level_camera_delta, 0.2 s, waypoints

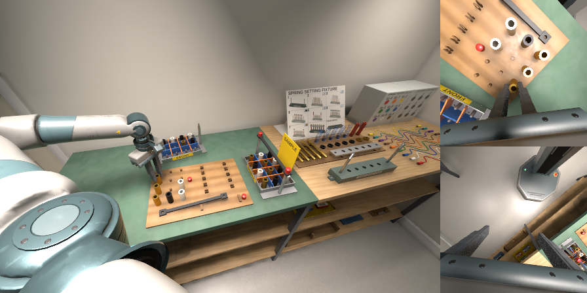R 455 273 61, 0 100 0, -80 0 60, 128. L -278 544 465, 0 100 0, -46 0 -89, 23. Base. Head 37 39. Camera 603, 0 63 78, 100 0 0

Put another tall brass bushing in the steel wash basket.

R500500500500500500500 L500459506500501500492 B500500500
